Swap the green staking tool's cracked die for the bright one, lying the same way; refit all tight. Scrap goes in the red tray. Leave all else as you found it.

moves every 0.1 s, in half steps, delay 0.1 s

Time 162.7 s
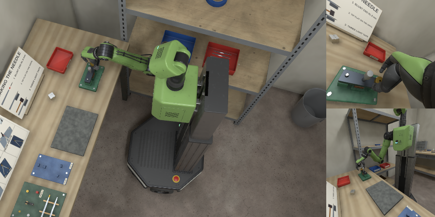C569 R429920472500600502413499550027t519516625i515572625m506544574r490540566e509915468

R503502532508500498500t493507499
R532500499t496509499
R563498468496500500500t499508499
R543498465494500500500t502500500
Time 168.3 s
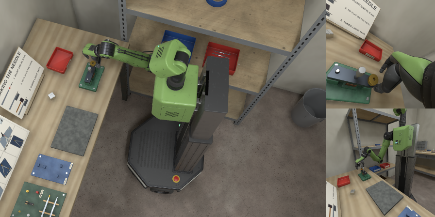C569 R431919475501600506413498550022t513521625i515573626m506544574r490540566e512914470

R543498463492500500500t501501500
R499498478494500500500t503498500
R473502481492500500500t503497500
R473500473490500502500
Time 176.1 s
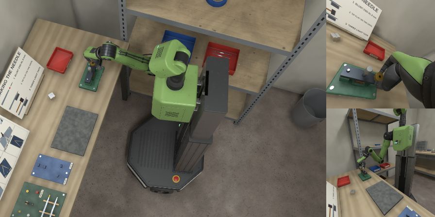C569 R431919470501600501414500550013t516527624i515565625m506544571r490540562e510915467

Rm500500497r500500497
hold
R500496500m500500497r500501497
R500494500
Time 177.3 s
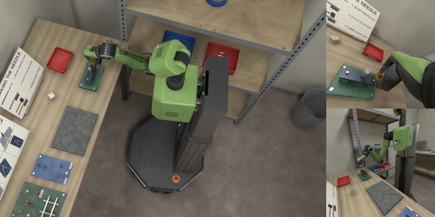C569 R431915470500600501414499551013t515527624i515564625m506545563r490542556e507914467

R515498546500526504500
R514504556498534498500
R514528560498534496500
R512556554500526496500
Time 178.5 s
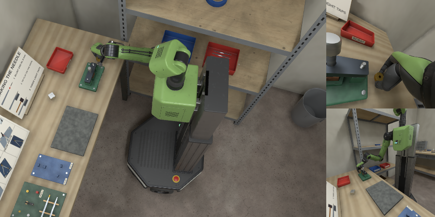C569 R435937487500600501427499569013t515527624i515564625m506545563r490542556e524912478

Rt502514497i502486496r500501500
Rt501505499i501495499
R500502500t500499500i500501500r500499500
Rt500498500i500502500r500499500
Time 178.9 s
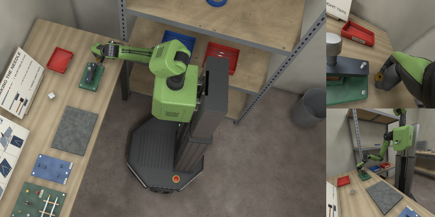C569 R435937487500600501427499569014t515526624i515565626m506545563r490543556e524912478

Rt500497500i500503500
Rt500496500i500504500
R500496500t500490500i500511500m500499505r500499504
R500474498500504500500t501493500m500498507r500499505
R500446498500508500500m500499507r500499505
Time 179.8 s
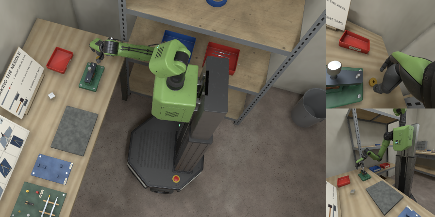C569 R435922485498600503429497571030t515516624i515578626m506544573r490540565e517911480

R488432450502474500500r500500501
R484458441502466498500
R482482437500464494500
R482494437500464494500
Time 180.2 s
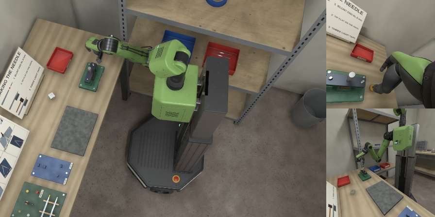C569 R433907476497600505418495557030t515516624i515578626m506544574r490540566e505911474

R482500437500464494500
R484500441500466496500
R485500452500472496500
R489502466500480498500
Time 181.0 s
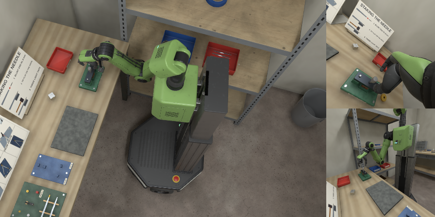C569 R428906459501600506403499525030t515516624i515578626m506544574r490540566e497914456

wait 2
Rt500499500i500501500m500500501
Rt500493501i501508501m499501512
Rt500484501i504518501m498513534
Rt500477499i507522499m499543546
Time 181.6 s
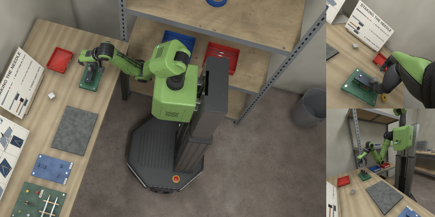C569 R428906459501600506403499525037t515512625i516584627m506543583r490540566e497914456

Rt500479497i506518497m501557535
Rt500487498i504510498m502540515
Ri502504499m502524502
hold
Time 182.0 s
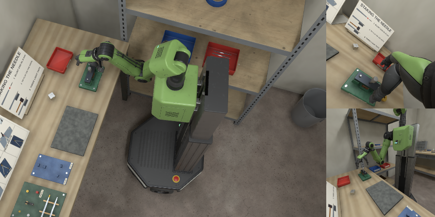C569 R428906459501600506403499525096t515488623i523606624m506598626r490540566e497914456

hold
R500520500t500508501i500492501m500489499
R500542500t500517502i500488501m500489500
R500560500498500500500i500487500m500489500
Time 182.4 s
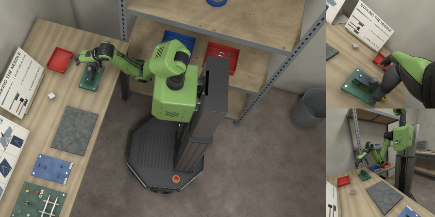C569 R428909459501600506403499525092t515493624i523600626m507599625r490540566e501915456

R500568500498500502500t500512500i500489500m500488500
R500560500t500510500i500489500m500488500
R502544500t500511500i500488500m500488500
R500524500t500511500i500489500m500488500
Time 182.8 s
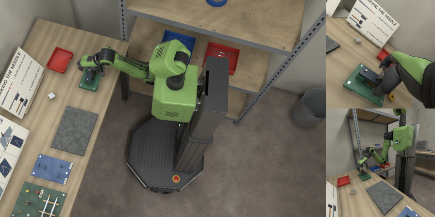C569 R428921459500600505403499525060t515509625i523584626m507584625r490540566e510918455

Rt500509500i500488500m500488500
Rt500509500i500488500m500487500
Rt500509500i500487500m500487500
Rt500511500i500494500m500494500
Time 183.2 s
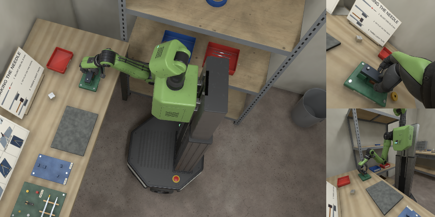C569 R428924459500600504403499525032t515521625i523569626m507568626r490540566e511918455

Rt500505499i500499499m500498499
Rt501512497i499494498m499493497r500500498
Rt502524492i498486496m499486494r500500497
Rt503533487i498482494m499482492r500500497
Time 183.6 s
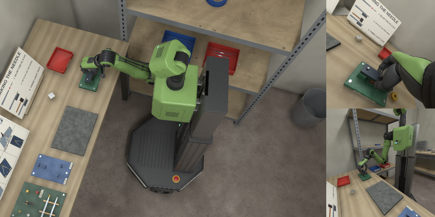C569 R428924459500600504403499525025t515526625i523565625m506565626r490540564e511918455

Rr500500497
Rt504534486i498481493m499481491r500500497
Rr500500497
Rt503534486r500500497
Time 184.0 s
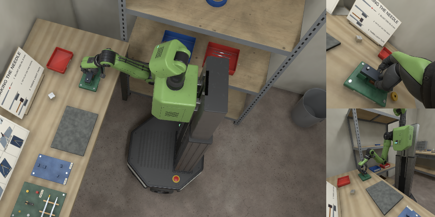C569 R428924459500600504403499525024t516526624i525565625m507565625r490540561e511918455

hold
Rr500501497
R500500498500500500500
R500492498
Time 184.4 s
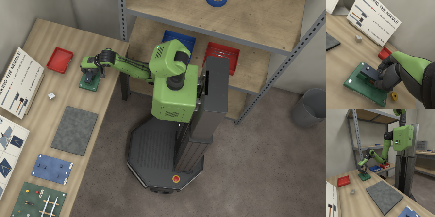C569 R428924459500600504403499525024t516526624i525565625m508565625r490541557e511918455

R502482498t503534486r500501499
R500466498
R500450498
R500438500500504502500m498481492r500501499
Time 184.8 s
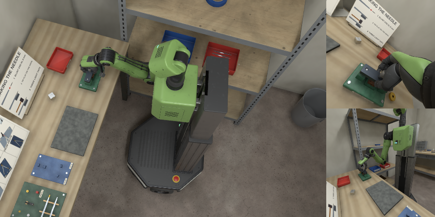C569 R428918459500600505403499525024t516526624i525565625m508565625r490542556e507917456

R502438502496510506500
R497448518494520506500
R493464540496528500500
R490478560498532496500
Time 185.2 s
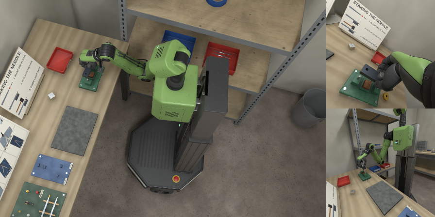C569 R428908461497600502406497535024t515526624i525564625m508565626r490543555e501915458

R488492576500536496500
R487498582502536498500
R487500582502536498500
R488500580502536500500
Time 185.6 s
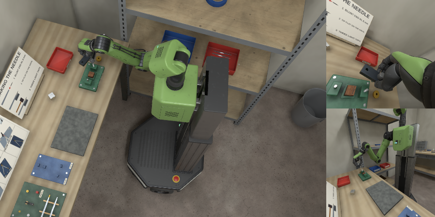C569 R425907477501600503418499558024t515526624i525564625m508565626r490543555e497910470

R488500580502536502500t505535486
R490504578500536502500
R490510578500536502500
R492532566500528502500
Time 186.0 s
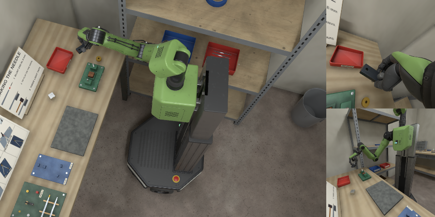C569 R422909493501600502436499577024t516526624i525564625m508565626r490543555e497905480

R495564548500514502500
R499584526500502500500
R502582510500494500500
R500572500500490502500
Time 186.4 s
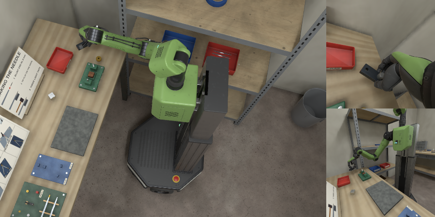C569 R421924502501600501443499582024t516526624i525564625m508564626r490543555e503906483

R500560496500490502500
R500550496500492502500
R502538498500494500500
R500526498500496500500
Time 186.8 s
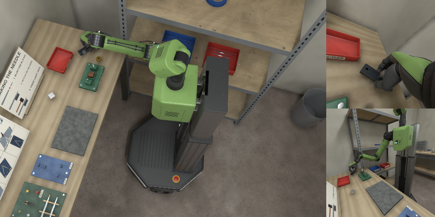C569 R421936502500600501438499578024t516526624i525564625m508564626r490543555e508908481

R500510498
hold
hold
hold
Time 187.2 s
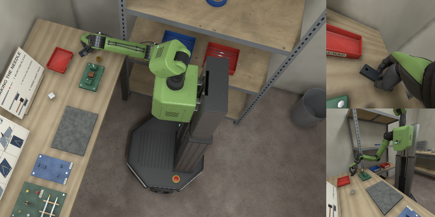C569 R421937502500600501437499578024t516526624i525564625m508564626r490543555e508908481

hold
R500502498t502520494i498489497m498489496
R500504498t500502500i500499500m500499500
Rt500499500i500501500m500501500
Rt500498500i500503500m501502500
Rt500497500i500503500m500503500
R500498500t500494500i500507500m500507500r500499502
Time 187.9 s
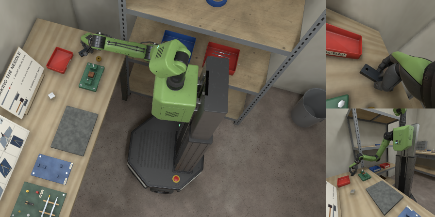C569 R421937502500600501437499578029t516523625i525568626m508567626r490543555e508908481

R500476500500502500500t500489500i499510500m499513499r500499505
R500448500500506500500t499492500r500499505
R500420500500510500500t499498500i499504500m499504500r500499506
R500408496500512500500r500499505
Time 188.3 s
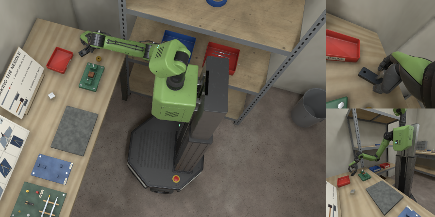C569 R421931502500600502440499580049t516514625i524577626m507579625r490541560e507908482

R503418476500498498500r500499504
R507440452502484496500t500501500r500499503
R510468438502472496500
R512486432502466496500r500500501
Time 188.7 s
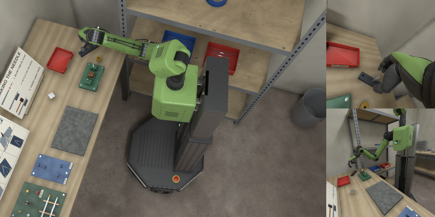C569 R422915494501600503434499575047t515516625i524577626m507578626r490540566e500906481

R512498428502462496500
R510498426502462498500
R510498424500464498500
R512498422500464498500
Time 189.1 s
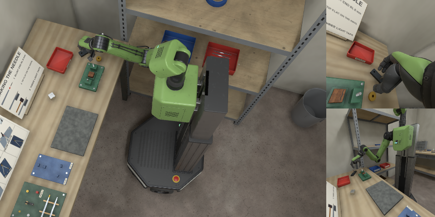C569 R424914481502600505418498558047t515516625i524577626m507578626r490540566e502910475

R512498422500462498500
R510500422500464500500
R510520428498468500500
R510542438496474500500
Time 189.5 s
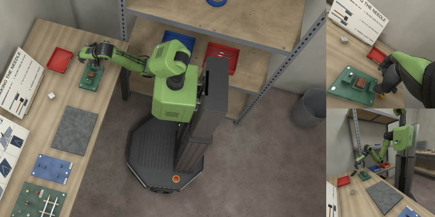C569 R427914465501600506406499535047t515516625i524577626m507578626r490540566e503915463

R505554462496484500500
R502550484
R500530498
hold
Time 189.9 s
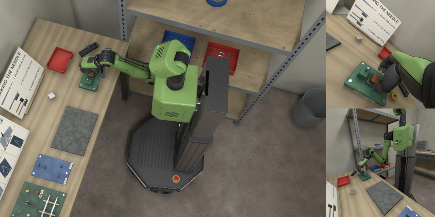C569 R428925459501600504403500525047t515516625i524577626m507578626r490540566e511918455

hold
R500500498
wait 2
R500516500t500505500i500494500m500494500
R500532500498500502500
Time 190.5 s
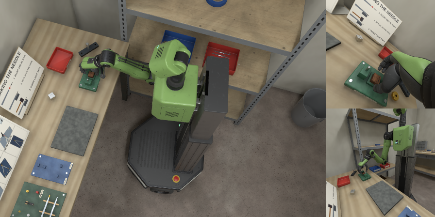C569 R428925459501600504403500525047t515516625i524577626m507578626r490540566e511918455

R500526500t500505500i500494500m500494500
Rt500505500i500494500m500494500
R500500500500500500500t500505500i500494500m500494500
Rt500505500i500494500m500494500
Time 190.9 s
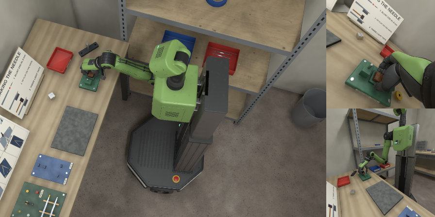C569 R428929459500600503403499525033t515522625i524570626m507570626r490540566e514919455

Rt500505500i500494500m500494500
Rt500502500i500498500m500499500
Rt500508498i499495498m499496498r500500499
Rt501516495i498491497m499492496r500500497
Rt502522493i498488496m499489495
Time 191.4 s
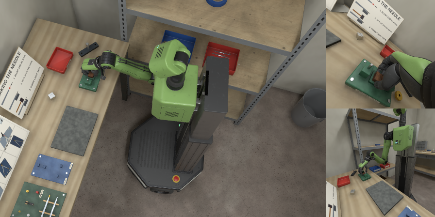C569 R428929459500600503403499525025t515526625i524565626m507566626r490540566e514919455

Rr500500497
Rt502521493i498488496m500489495r500500497
Rm500489496r500500497
Rr500500497
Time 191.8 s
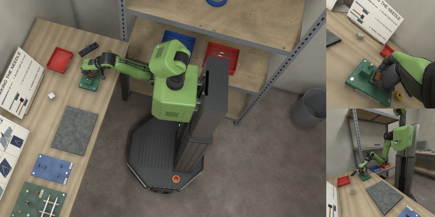C569 R428929459500600503403499525023t515527624i524565625m506565625r490540562e515919455

hold
R500496500r500501497
R500486500
R500470500
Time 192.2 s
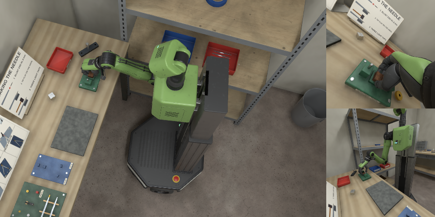C569 R428929459500600503403499525023t515527624i524564625m507565625r490541558e514919455

R496446502498506502500t501521494r500501499
R486426506498510508500
R457430519500510516500
R429448532503506524500r500501499
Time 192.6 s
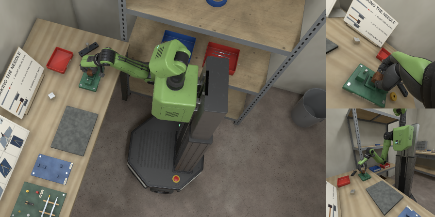C569 R426917460496600503405495530023t515527624i523564625m507564625r490542557e506917457

R411474541509502530500
R403492545511496534500
R403508545511494534500
R403520543509494532500
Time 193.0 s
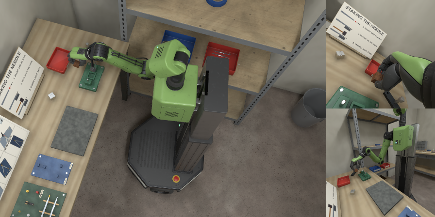C569 R409912467478597507407477530023t515527624i523564625m507564625r490543556e501915461

R409542539507494528500
R417560535507494522500
R435568526506494514500
R453564517502496510500
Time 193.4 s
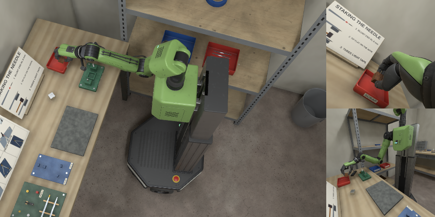C569 R387922476459590512413457524023t515526624i523564625m507564625r490543556e497913463

R472554509
R482542507
R490524504
hold
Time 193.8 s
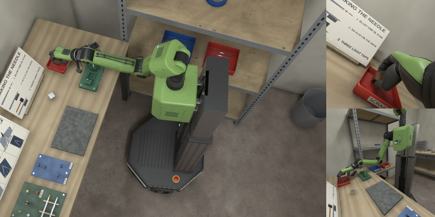C569 R381932478456589511414455523023t515526624i523564625m507564625r490543556e496912462

Rt502522493i499489497
hold
Rt502517495i499492498m499492497
R500500500t501506499i499497499m500497499
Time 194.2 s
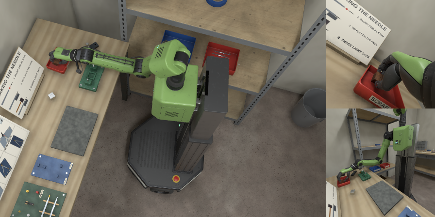C569 R381933478456589511414455523023t515526624i524564625m507564625r490543556e496912462

R500502500t500499500i499501500m500501500
Rt500498500i500502500m500502500
Rt500497500i500503500m500503500
Rt500496500i500504500m500504500
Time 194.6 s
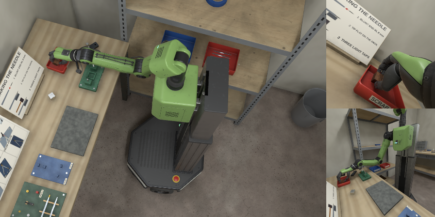C569 R381933478456589511414455523027t515524624i524566626m507566625r490543556e496912462

R500496500t500492500i500510500m500510500r500498504
R502474498500502496500t500494500r500497506
R502448496498502494500r500498507
R503428482498502492500r500500506
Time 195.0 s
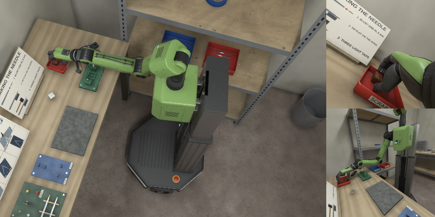C569 R381929477457590511413456524044t515517625i524576626m507576626r490540561e494912462

R505424462498498488500
R504442432498490488500r500500502
R505472408500482490500r500500501
R503492402506474488500
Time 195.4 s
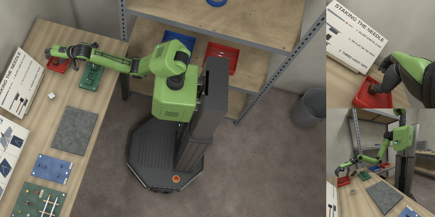C569 R382917467464593509410463521045t515516624i524576626m507577626r490540565e489911455

R499498412512472486500
R494502426514470486500
R494504438516470486500
R494506446518470489500
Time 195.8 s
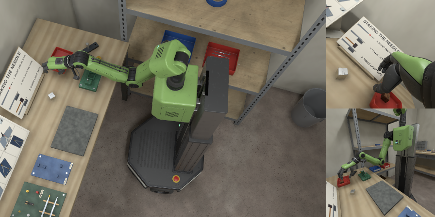C569 R383916452469595510405469501045t515516624i524577626m507577626r490540566e486911446

R493504452518470489500
R491506456518472489500
R491506458518470491500
R493506460518470491500
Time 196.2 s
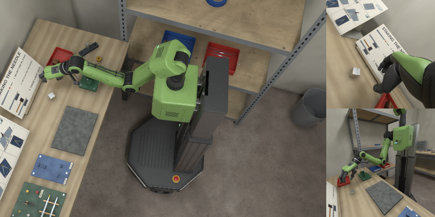C569 R381918441475595518405480475045t515516624i524577626m507577626r490540566e480908437

R495506462518470491500
R495506462518470491500
R493510462518470491500
R495522462516470490500
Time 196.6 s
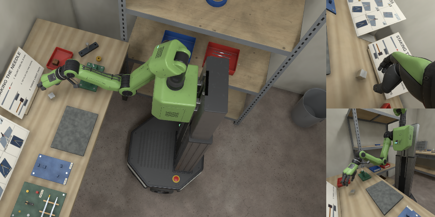C569 R380919434476594526412491453045t515516624i524577626m507577626r490540566e477905432

R495532466516474492500
R497542478510482496500
R498544490506492500500
R502530496502498500500
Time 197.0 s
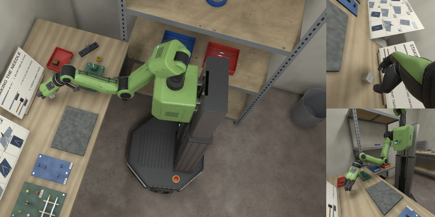C569 R379925429476592531421500439045t515516624i524577626m507577626r490540566e476904429

hold
R500500500
R500500500
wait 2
R500512500t500505500i500494500m500494500
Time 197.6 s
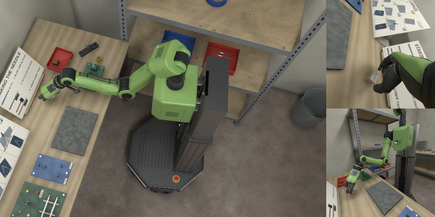C569 R379929428476592531421500438045t515516624i524577626m507577626r490540566e477905429

R500522498502500502500
R502528498502498502500t500505500i500494500m500494500
R502524498t500505500i500494500m500494500
R502514500t500504500i500494500m500494500
